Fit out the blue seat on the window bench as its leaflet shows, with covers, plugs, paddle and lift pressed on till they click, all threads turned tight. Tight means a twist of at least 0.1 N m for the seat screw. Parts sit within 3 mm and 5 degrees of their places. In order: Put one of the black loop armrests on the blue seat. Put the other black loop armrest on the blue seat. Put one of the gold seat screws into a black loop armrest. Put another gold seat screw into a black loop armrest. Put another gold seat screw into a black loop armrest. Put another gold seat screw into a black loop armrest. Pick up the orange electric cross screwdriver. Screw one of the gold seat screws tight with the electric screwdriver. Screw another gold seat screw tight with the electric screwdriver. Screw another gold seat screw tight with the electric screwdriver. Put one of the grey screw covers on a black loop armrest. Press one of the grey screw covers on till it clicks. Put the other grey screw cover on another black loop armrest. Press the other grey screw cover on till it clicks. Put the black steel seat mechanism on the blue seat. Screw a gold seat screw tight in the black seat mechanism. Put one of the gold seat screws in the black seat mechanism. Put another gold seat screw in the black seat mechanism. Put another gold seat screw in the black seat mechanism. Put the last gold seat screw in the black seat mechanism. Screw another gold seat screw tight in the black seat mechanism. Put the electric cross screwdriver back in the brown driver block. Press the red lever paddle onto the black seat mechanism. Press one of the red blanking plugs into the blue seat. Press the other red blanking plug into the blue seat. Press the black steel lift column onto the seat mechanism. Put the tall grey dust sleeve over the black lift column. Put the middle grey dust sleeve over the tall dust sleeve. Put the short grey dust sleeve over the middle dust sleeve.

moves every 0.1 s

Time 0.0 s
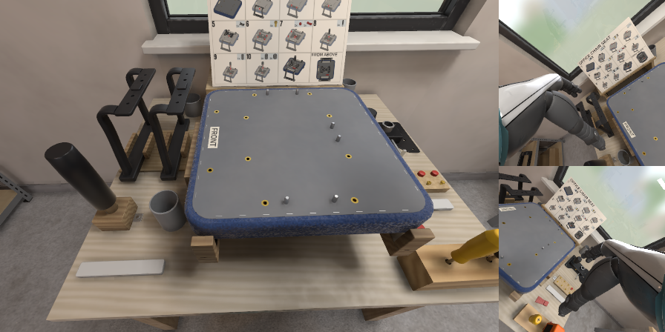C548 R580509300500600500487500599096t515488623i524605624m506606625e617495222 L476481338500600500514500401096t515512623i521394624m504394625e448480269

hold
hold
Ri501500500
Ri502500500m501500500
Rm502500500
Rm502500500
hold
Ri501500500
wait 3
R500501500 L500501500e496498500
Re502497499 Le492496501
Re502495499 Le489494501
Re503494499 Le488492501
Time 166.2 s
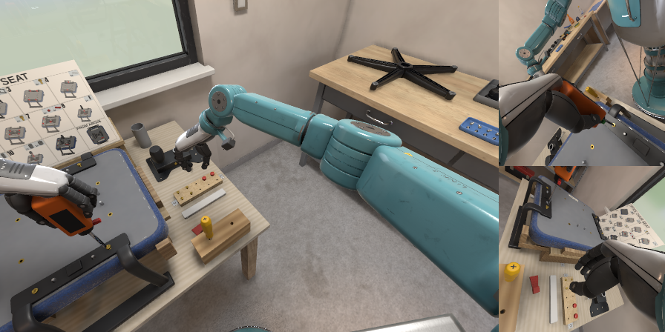C548 R458610353500600500400500501026t515526624i524567626m506567625e537558311 L411589304501600497405500470034t526479624i522428626m505433624e359537236

L498512499
hold
L499511498
L498510498
L497509499
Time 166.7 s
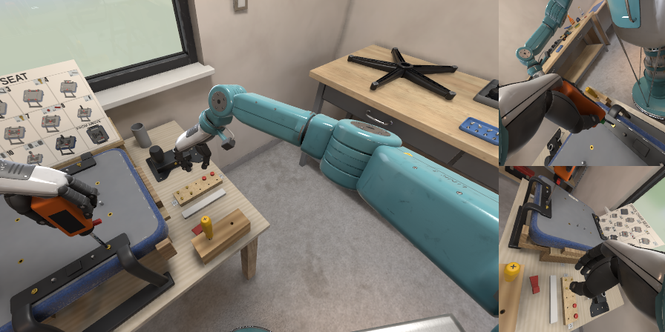C548 R458610353500600500400500501026t515526624i524567626m506567625e537558311 L411589303501600497405500470034t524479624i523428625m505432624e359537236

L498508500
L500507500
hold
hold
hold
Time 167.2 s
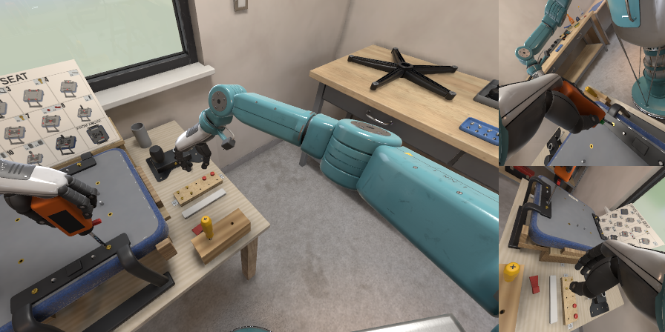C548 R458610353500600500400500501026t515526624i524567626m506567625e537558311 L411589303501600497405500470034t523479624i523428625m505431624e359537236

L500506500
hold
L498506498
L498507499
hold
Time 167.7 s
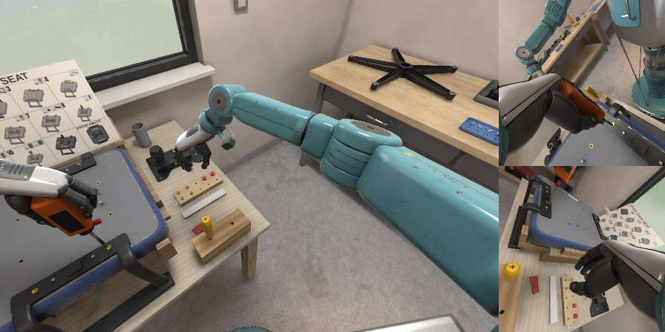C548 R458610353500600500400500501026t515526624i524567626m506567625e537558311 L411589303501600497405500470034t523478624i523427625m505431624e359537235

hold
hold
hold
hold
L500506500
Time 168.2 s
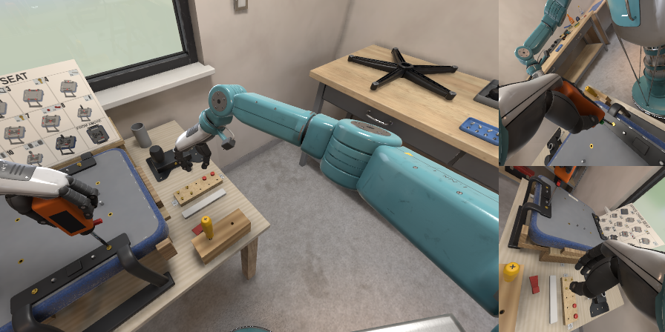C548 R458610353500600500400500501026t515526624i524567626m506567625e537558311 L411590303501600497405500470034t523478624i523427625m505431624e359537235

L500507499
hold
hold
hold
L500504500
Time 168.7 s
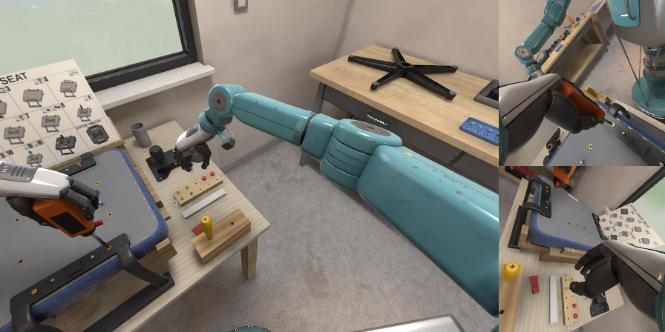C548 R458610353500600500400500501026t515526624i524567626m506567625e537558311 L411590303501600496405500470034t523478624i523427625m505431624e359537235

L500505499
L500506499
hold
L499506499
hold
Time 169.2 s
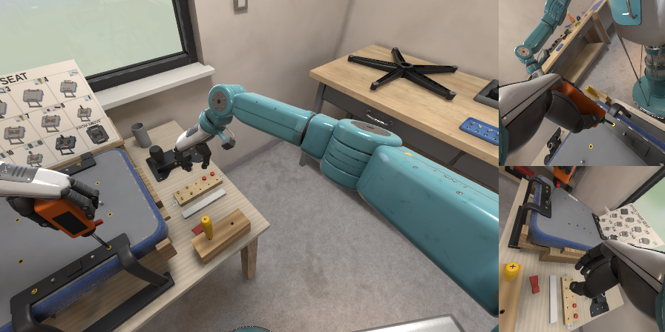C548 R458610353500600500400500501026t515526624i524567626m506567625e537558311 L411591303501600497405500469034t527478624i522427625m504432624e359537235

hold
hold
L499507499
hold
hold
hold
Lt492459483i499525492m501516493
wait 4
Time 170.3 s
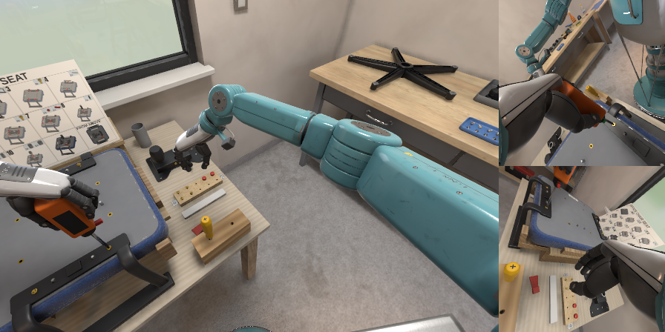C548 R458610353500600500400500501026t515526624i524567626m506567625e537558311 L411591303501600497405501468033t527478624i522427625m505433624e359537235

L499501498499497500500
L499496498499490500500
L499493499500486500500t492459483
L499491499500484500500
L499492500500483500500
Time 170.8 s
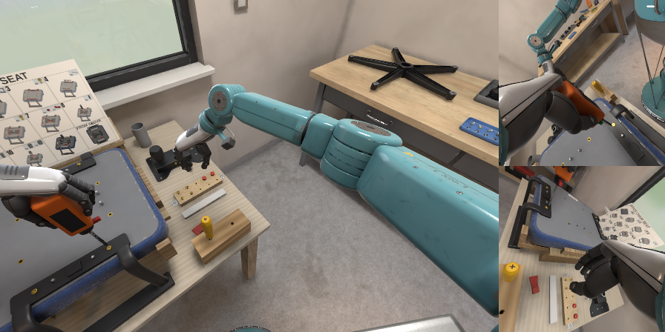C548 R458610353500600500400500501026t515526624i524567626m506567625e537558311 L411588303502600497415500448035t520478624i523427625m505430625e359537230

L499497500500483500500m500521491
L499499500500484500500
L499499499500485500500t501459483
L500498500501490500500
L500499500
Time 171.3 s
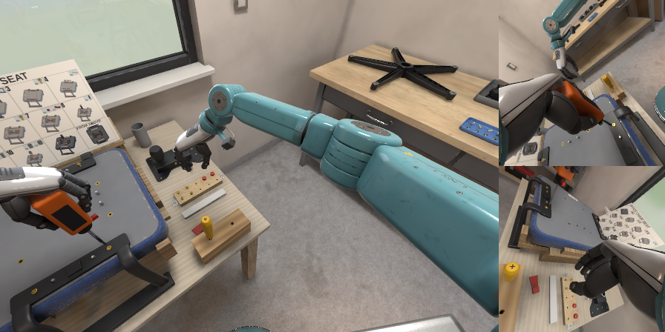C548 R458610353500600500400500501026t515526624i524567626m506567625e537558311 L410588303503600498430500429035t519478624i523428625m505429625e359537225

Lt502459483
hold
hold
R509502512500503500500 L500493500t503459483
R518504525500507500500 L500486500499499500500
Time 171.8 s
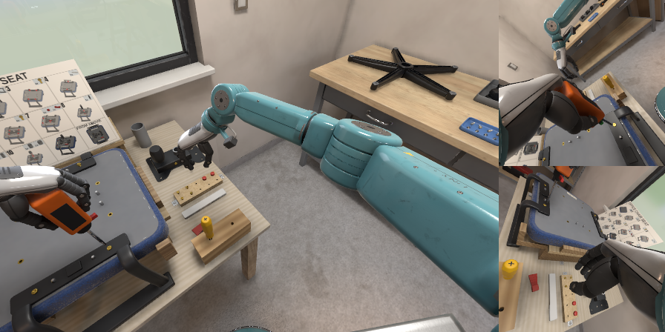C548 R461611356500600500400500504026t515526624i524567626m506567625e537558311 L410586303503600498430501429035t521478624i523428625m505430625e359537224

R522505532500510500500 L500475504499495500500
R520505529500510500500 L500466509500491500500
R513503518 L495461517500486500500
L488463524500483500500
L481470531500482500500
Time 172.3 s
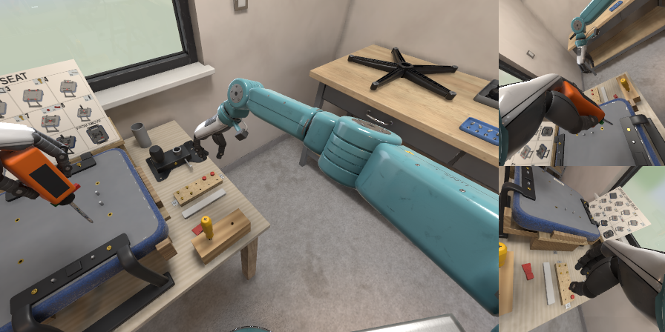C548 R467612366500600499401500514026t515526624i524567626m506567625e536557311 L407569311503600498447500415035t522479624i523428625m505430625e359534229

L476477535500482500500
L472484538500482500500t503459483
L470489539500482500500e503494523
L469495539501482501500e503493523
L468498538501482501500
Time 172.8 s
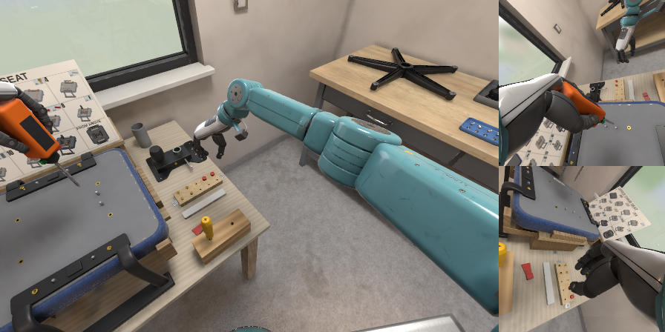C548 R467613366500600500401500514026t515526624i524567626m506567625e536557311 L392563331504600499478500402034t524479624i523428625m505431624e361532241

L467501538501481501500
L467503539500481501500
L467506538500482501500
L467508537501482501500
L466510537501482501500
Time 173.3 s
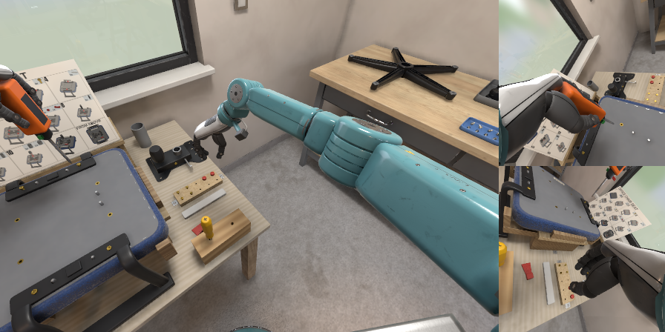C548 R467612366500600500401500514026t515526624i524567626m506567625e537557311 L375566351504600500512499401034t524479624i523428625m505431624e365531255

L467513536501482501500
L468517534501482501500e517500531
Re502498501 L470522532501482501500e520502532
L474528526501483501500e519508527
L481533518500486501500e517512522
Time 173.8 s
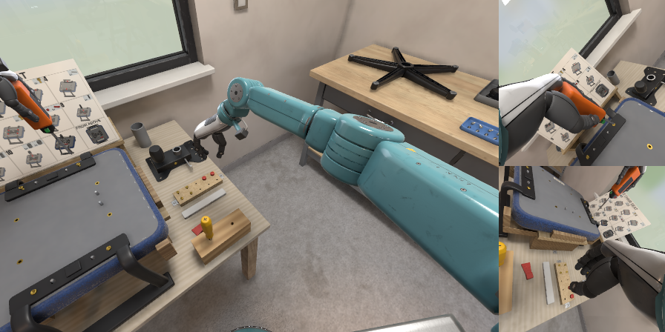C548 R468612366500600500401500514026t515526624i524567626m506567625e537556311 L360577367504600501542499409034t524479624i523428625m505431624e375532271

L489529509500492501500e510511512
L496518503
L499508500
L500502499
hold
